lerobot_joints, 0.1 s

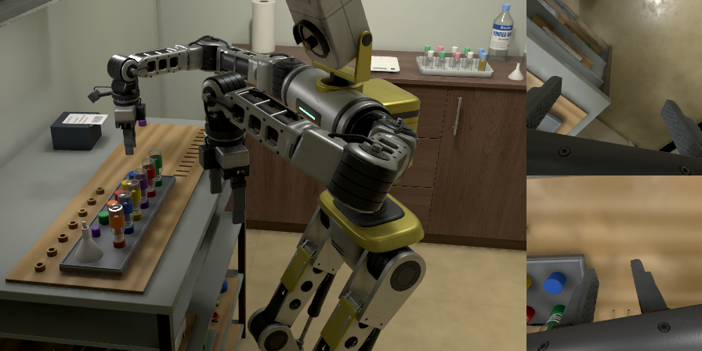R joints 91 70 -87 99 -89 94 48, 431 -376 952, 0 0 -100, -33 -94 0, 37. L joints 110 50 -86 116 111 -101 69, 362 179 1060, 0 0 -100, 0 100 0, 110. Torso joints 381. Base. Camera 687 1117 1607, -35 -82 -45, -92 38 1
{"right_j1.pos": 91.4, "right_j2.pos": 70.4, "right_j3.pos": -87.0, "right_j4.pos": 98.8, "right_j5.pos": -88.7, "right_j6.pos": 94.1, "right_j7.pos": 47.7, "right_grip.pos": 34, "left_j1.pos": 110.2, "left_j2.pos": 49.6, "left_j3.pos": -86.4, "left_j4.pos": 116.5, "left_j5.pos": 110.5, "left_j6.pos": -100.8, "left_j7.pos": 69.2, "left_grip.pos": 100, "t1.pos": 381.5, "forward.pos": 0.0, "left.pos": 0.0, "turn_left.pos": 0.0}

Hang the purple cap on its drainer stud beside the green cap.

{"right_j1.pos": 90.3, "right_j2.pos": 76.5, "right_j3.pos": -86.5, "right_j4.pos": 96.8, "right_j5.pos": -89.7, "right_j6.pos": 93.9, "right_j7.pos": 46.0, "right_grip.pos": 34, "left_j1.pos": 110.2, "left_j2.pos": 49.6, "left_j3.pos": -86.4, "left_j4.pos": 116.5, "left_j5.pos": 110.5, "left_j6.pos": -100.8, "left_j7.pos": 69.3, "left_grip.pos": 100, "t1.pos": 381.5, "forward.pos": 0.0, "left.pos": 0.0, "turn_left.pos": 0.0}
